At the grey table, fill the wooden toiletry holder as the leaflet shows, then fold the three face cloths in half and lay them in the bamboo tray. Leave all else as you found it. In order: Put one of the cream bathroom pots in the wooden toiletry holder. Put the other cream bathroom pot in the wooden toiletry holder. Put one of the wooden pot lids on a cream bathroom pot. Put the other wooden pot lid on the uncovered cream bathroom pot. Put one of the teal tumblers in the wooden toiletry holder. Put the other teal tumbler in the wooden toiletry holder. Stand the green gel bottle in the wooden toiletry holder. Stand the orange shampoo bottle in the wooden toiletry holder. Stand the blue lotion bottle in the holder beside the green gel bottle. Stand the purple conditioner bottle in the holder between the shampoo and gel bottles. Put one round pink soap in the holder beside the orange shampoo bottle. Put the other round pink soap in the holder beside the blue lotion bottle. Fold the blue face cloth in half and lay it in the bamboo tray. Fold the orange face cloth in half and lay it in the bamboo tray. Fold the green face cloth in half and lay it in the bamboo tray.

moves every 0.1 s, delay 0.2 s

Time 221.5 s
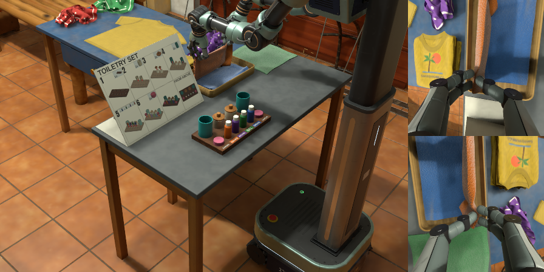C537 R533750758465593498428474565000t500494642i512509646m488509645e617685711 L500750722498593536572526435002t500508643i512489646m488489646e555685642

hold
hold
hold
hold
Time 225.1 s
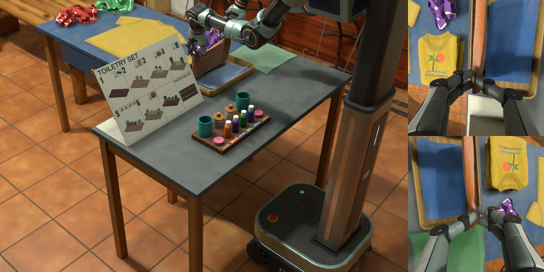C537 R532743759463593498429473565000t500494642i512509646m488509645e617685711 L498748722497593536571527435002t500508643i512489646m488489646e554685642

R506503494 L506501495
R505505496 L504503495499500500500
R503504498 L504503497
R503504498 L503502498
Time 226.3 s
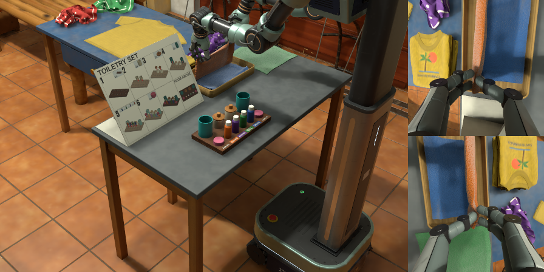C537 R535747756465593498428475565000t500494642i512509646m488509645e619687708 L502750719498594535571526435002t500508643i512489646m488489646e557687640

hold
R499500501 L500499500
R498501502 L498498501501500500500
R497501503501500501500 L497498502
R496501503 L497498503501500501500
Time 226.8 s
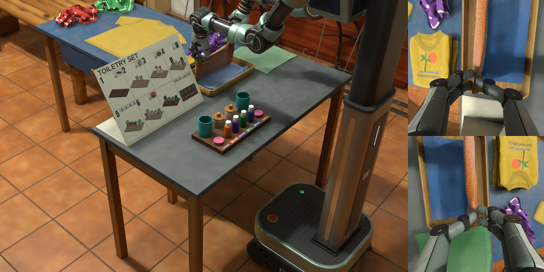C537 R535747756465594498428475565000t500494642i512509646m488509645e619686709 L501750720498594535571526435002t500508643i512489646m488489646e556687641

R496501504 L497498503
R496501504501500501500 L496498504
R495502505 L495498504501500501500
R495503505501501501500 L495498504
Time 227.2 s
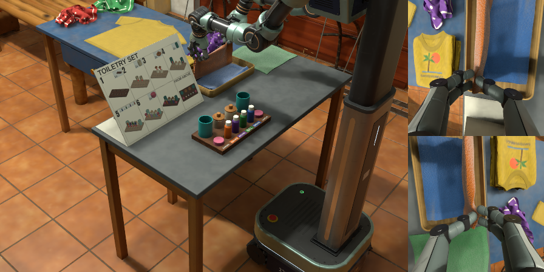C537 R532748758464593499429473565000t500494642i512509646m488509645e617685711 L499750721497593536571527435002t500508643i512489646m488489646e555685642

R494502505 L495499504501500501500
R494503505501500501500 L496501503
R495505505 L498505501
R497507503501500501500 L501507499501500500500
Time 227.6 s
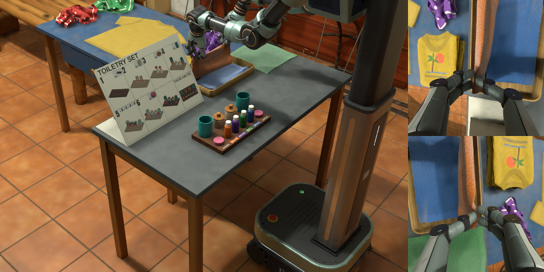C537 R529750761462593500429471565000t500494642i512509646m488509645e615682714 L497750724496593537571529435002t500508643i512489646m488489646e552684643

R499508501 L504507497
R501510499 L506506495500500500500
R504509496500500500500 L507504494499500500500
R506507494 L507503493499500499500
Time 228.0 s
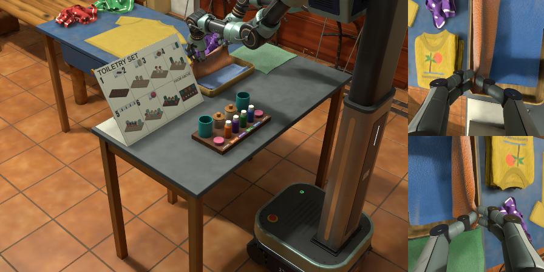C537 R528754762462592501430471565000t500494642i512509646m488509645e614681716 L498754723497593538571529435002t500508643i512489646m488489646e553684642

R507505493499500499500 L507503493
R509503492 L507502493499500499500
R509502492499500499500 L507503494
R509502492 L507504494499500499500
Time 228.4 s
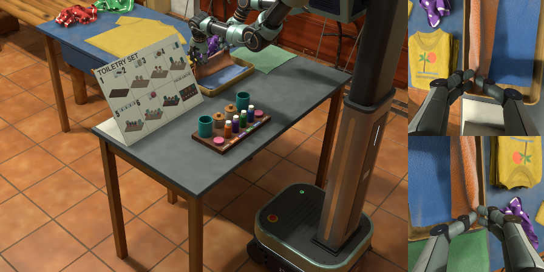C537 R531757759463593500429472565000t500494642i512509646m488509645e616683714 L501755720498593536571527435002t500508643i512489646m488489646e555686641

R508503492499500499500 L506504494
R508503492 L506505495499500499500
R507504494499500499500 L505505495
R506505495 L505505496499500499500
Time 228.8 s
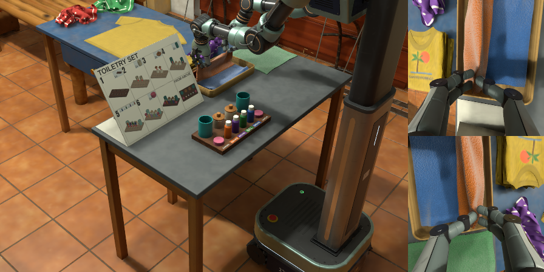C537 R534759756464593498429474565000t500494642i512509646m488509645e618685711 L503758718499594535572525435002t500508643i512489646m488489646e556687640

R505505496499500499500 L504505496
R505506496499500499500 L504504497
R504505497499500499500 L503503497
R504504496 L503503497500500499500
